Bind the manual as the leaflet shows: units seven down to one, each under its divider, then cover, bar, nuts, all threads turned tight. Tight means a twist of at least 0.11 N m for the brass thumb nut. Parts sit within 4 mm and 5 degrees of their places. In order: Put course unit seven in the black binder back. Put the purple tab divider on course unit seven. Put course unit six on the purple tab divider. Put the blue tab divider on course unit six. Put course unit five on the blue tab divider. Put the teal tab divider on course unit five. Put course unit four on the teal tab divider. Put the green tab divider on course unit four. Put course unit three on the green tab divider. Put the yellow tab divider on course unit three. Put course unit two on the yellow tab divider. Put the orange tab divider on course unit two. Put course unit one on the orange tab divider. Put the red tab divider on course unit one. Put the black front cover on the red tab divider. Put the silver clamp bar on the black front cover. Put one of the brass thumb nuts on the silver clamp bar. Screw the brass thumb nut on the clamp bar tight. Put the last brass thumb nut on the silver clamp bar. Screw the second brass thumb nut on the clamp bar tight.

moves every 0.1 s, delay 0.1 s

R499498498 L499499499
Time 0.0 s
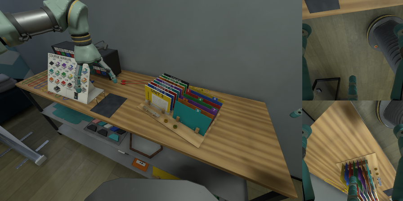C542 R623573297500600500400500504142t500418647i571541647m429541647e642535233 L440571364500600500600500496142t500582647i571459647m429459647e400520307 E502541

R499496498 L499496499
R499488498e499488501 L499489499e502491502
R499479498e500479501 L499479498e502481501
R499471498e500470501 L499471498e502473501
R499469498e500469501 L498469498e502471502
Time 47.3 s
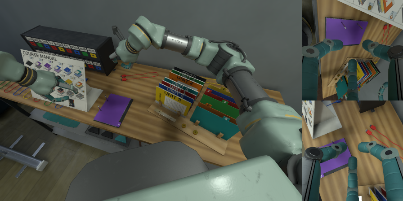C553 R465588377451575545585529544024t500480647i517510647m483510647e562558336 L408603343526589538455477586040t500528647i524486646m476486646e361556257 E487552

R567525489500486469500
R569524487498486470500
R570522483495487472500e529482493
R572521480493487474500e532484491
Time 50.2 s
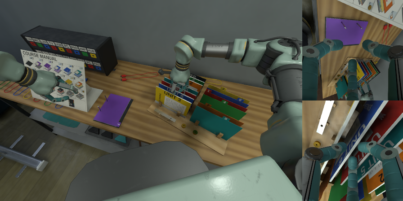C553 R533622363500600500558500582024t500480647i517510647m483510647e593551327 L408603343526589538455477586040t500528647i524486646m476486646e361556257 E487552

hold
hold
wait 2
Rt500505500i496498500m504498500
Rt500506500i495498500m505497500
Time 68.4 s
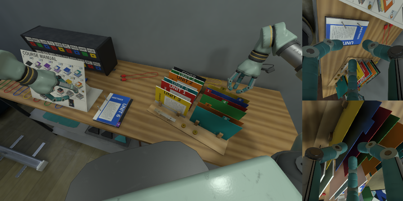C553 R603611354489598484443481420022t500481647i516509647m484510646e626562295 L408603343526589537455477586040t500528647i524486646m476486646e361556258 E487552

R492513485520500487500
R491515485521500487500
R492516488517500490500
R493517491512500494500
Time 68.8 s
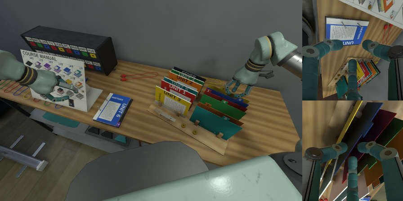C553 R601615351503600503442504418022t500481647i516509647m484510646e631562286 L408603343526589537455477586040t500528647i524486646m476486646e361556258 E487552

R496517495506500497500
R498517497
R500514498
R500510498
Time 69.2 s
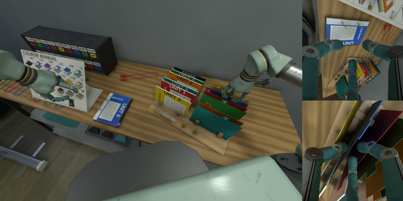C553 R600621350509599513443516419022t500481647i516509647m484510646e633562283 L408603344526589537455477586040t500528647i524486646m476486646e361556259 E487552

hold
hold
hold
Ri500502500
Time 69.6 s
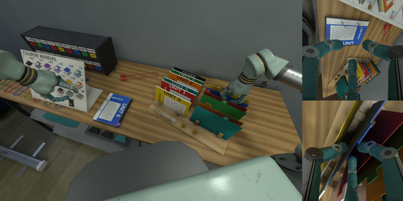C553 R600623349509599513443516419021t500481647i516508646m484508646e633563282 L408603343526589537455477586040t500528647i524486646m476486646e361556258 E487552

R499500498m500502501
hold
Rt500505500i496499501m504499501
Ri496499500m505498500
Rt500506500i495499500m506498500
Rt500506500i494498500m506498500
Rt500505500m505498500
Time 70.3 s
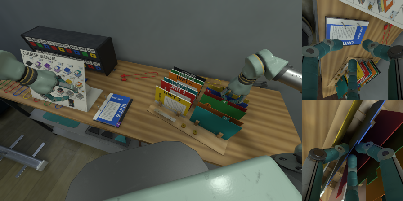C553 R600624349508599513443515419014t500485647i514507647m487507647e633563282 L408603343526589537455477586040t500528647i524486646m476486646e361556258 E487552

Rt500506500i495498500m505497500 L500499499
Rt500501499i495497499m505497499
Rt500500499i495497499m505497499
Rt500508496i493496496m508495495
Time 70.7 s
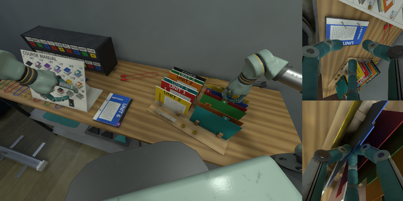C553 R600624349509599513443516419003t500489648i508505647m492505647e633563282 L408603343526589537455477586040t500528647i524486646m476486646e361556258 E487552

Rt500521489i479488484m522487483
Rt500530480i468482469m533481468
Rt500532476i466480464m535480463
Rt500531477i466480465
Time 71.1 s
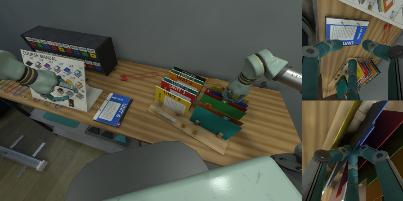C553 R600624349509599513443516419000t500491646i505504646m495504646e633563282 L408603343526589537455477586040t500528647i524486646m476486646e361556258 E487552

hold
Rm534479464
hold
hold
R500494499500500500500
